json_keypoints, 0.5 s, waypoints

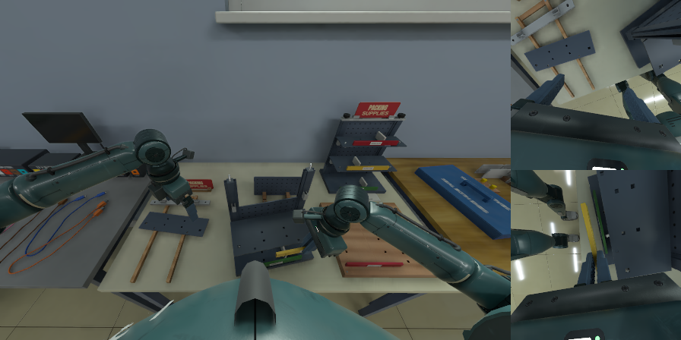R 328 -144 150, -2 27 -96, 98 19 3, 6. L 418 219 225, 0 1 -100, -61 -79 -1, 110. Base. Head 0 42. Camera 113 0 641, 74 0 -67, 0 -100 0
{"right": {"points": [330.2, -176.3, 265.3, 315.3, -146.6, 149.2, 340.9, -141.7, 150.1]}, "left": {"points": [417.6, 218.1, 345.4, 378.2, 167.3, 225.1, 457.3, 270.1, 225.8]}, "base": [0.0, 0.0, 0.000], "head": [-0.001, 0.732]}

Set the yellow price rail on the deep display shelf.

{"right": {"points": [331.1, -101.1, 272.2, 319.9, -71.5, 156.0, 339.6, -67.5, 156.9]}, "left": {"points": [417.7, 218.1, 345.2, 378.3, 167.3, 224.9, 457.4, 270.1, 225.5]}, "base": [-0.1, 0.0, 0.000]}
